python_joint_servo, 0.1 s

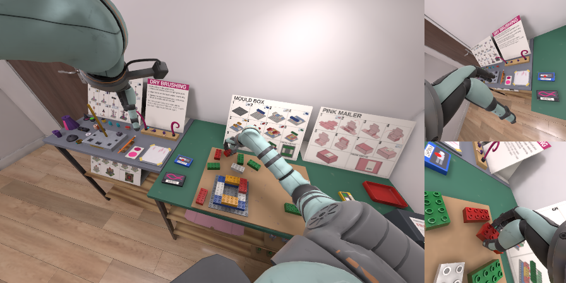R joints 16 43 3 96 63 -83 31, 509 -419 51, 0 0 -100, 100 -1 0, 27, tips 13 18 105, 18 58 106, 3 59 105. L joints 133 37 -91 94 119 -91 113, 475 -44 397, 0 0 -100, -100 0 0, 81, tips 13 10 103, 18 -89 104, 3 -90 105. Torso joints 262. Base. Camera 123 -47 596, 61 -41 -67, -52 -85 5
right.servo_j([0.286, 0.755, 0.058, 1.680, 1.094, -1.442, 0.547])
right.gripper.move(0.027)
right.move_thumb(0.013, 0.018, 0.105)
right.move_index(0.018, 0.058, 0.106)
right.move_middle(0.003, 0.059, 0.105)
left.servo_j([2.323, 0.654, -1.597, 1.648, 2.077, -1.586, 1.964])
left.gripper.move(0.081)
left.move_thumb(0.013, 0.010, 0.103)
left.move_index(0.018, -0.089, 0.104)
left.move_middle(0.003, -0.090, 0.105)
torso.move(0.262)
base.move(0.000, 0.000, 0.000)

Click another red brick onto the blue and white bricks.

right.servo_j([0.257, 0.796, 0.067, 1.778, 1.197, -1.495, 0.532])
right.gripper.move(0.012)
right.move_thumb(0.014, 0.030, 0.103)
right.move_index(0.018, 0.050, 0.103)
right.move_middle(0.003, 0.054, 0.104)
left.servo_j([2.324, 0.655, -1.597, 1.649, 2.077, -1.586, 1.965])
